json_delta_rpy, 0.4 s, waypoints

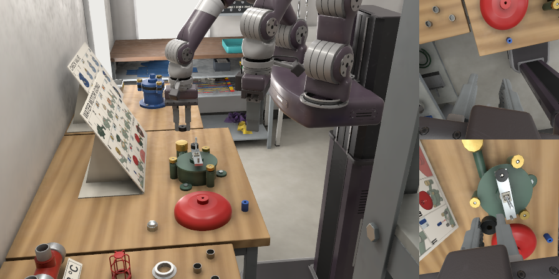R 448 79 1039, 0 -1 -100, -100 6 0, 22. L 289 356 1160, 0 -1 -100, -39 -92 1, 34. Base. Camera 487 1242 1545, -9 -90 -43, -99 11 -1

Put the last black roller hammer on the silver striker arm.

{"right": {"position": {"x": -39.4, "y": 47.9, "z": -46.8}, "rotation": {"roll": 0.5, "pitch": 0.3, "yaw": 3.6}, "grip": 0.00}, "base": {"forward": 0.2, "left": 0.1, "turn_left": 0.0}}
